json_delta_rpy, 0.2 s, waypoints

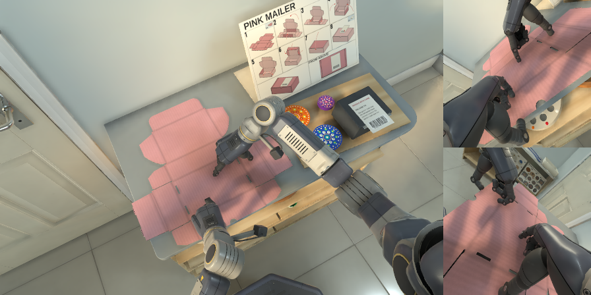R 529 -85 13, 1 2 -100, 5 100 2, 73, tips 15 -15 122, 15 103 124, 6 44 75, -10 40 66, -22 39 60. L 405 36 -2, 9 -2 -100, -99 10 -10, 29, tips 16 -16 107, 16 -77 108, 6 -44 74, -10 -40 66, -21 -39 60. Base. Camera 166 83 915, 43 -17 -89, -46 -88 -6

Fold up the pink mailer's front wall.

{"right": {"position": {"x": -0.7, "y": -1.9, "z": -13.4}, "rotation": {"roll": -0.7, "pitch": 0.5, "yaw": 0.1}, "grip": 0.61, "thumb": {"thumb_x": -1.9, "thumb_y": 8.0, "thumb_z": 2.1}, "index": {"index_x": 1.0, "index_y": -11.3, "index_z": 2.6}, "middle": {"middle_x": 0.4, "middle_y": 0.2, "middle_z": 0.0}, "ring": {"ring_x": 0.0, "ring_y": 0.1, "ring_z": 0.1}, "little": {"little_x": 0.2, "little_y": 0.0, "little_z": 0.0}}, "left": {"position": {"x": 2.6, "y": 0.5, "z": 6.7}, "rotation": {"roll": 0.0, "pitch": 0.0, "yaw": 0.1}, "grip": 0.29, "thumb": {"thumb_x": 0.3, "thumb_y": -0.9, "thumb_z": 0.2}, "index": {"index_x": 0.0, "index_y": -0.3, "index_z": 0.3}, "middle": {"middle_x": 0.0, "middle_y": 0.0, "middle_z": -0.1}, "ring": {"ring_x": 0.0, "ring_y": 0.0, "ring_z": -0.8}, "little": {"little_x": 0.2, "little_y": 0.0, "little_z": 0.1}}, "base": {"forward": -0.1, "left": -0.1, "turn_left": 0.0}}
